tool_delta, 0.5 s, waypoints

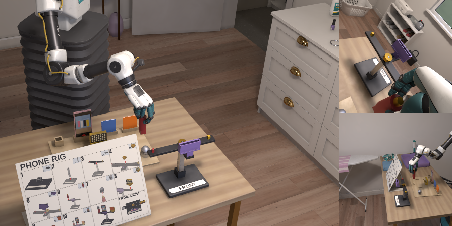R -40 1129 1548, 0 100 0, 80 1 -60, 22, tips 15 27 124, 24 64 125, 6 64 125, -10 42 56, -22 42 51. Base. Camera 1373, 3 58 81, 100 -5 0

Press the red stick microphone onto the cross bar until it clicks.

R448590469499499497486t501512497i499494498m500494497r500500500l500500500 B499499499
